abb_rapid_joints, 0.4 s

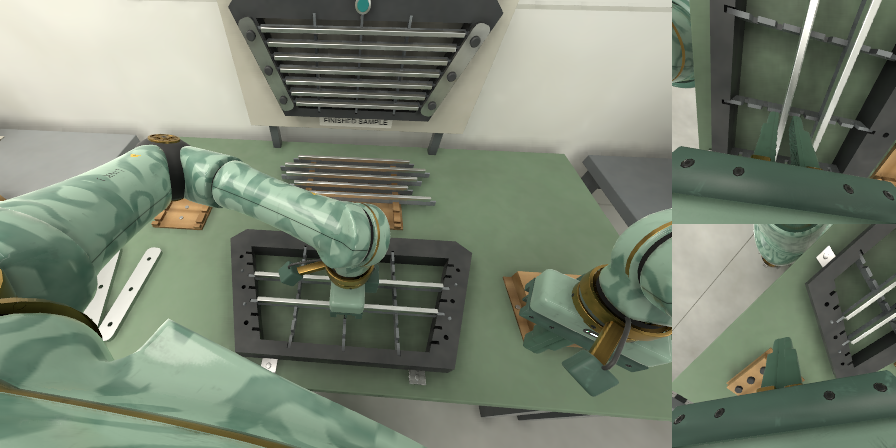R joints -45 147 38 137 111 -57 110, 322 -179 152, -1 1 -100, 16 99 1, 0. L joints 70 31 -90 128 101 -113 62, 307 87 65, 0 0 -100, 95 33 0, 15. Torso joints 365. Base. Head 23 53. Camera 125 30 544, 56 24 -80, 40 -92 0
T_ROB_R: MoveAbsJ [-45.4,146.8,38.2,136.7,111.0,-56.8,110.2], vmax, fine, tool0;
T_ROB_R: g_MoveTo 0.0;
T_ROB_L: MoveAbsJ [70.1,31.1,-90.3,127.7,101.2,-112.9,62.1], vmax, fine, tool0;
T_ROB_L: g_MoveTo 15.0;
Set_torso [365.0];
Set_base [0.0,0.0,0.0];
Set_head [23.4,52.7];

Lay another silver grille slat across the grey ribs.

T_ROB_R: MoveAbsJ [-45.5,146.8,38.1,136.6,110.9,-56.8,110.2], vmax, fine, tool0;
T_ROB_L: MoveAbsJ [73.3,34.5,-84.3,117.0,106.8,-111.9,46.8], vmax, fine, tool0;
Set_head [23.3,52.7];
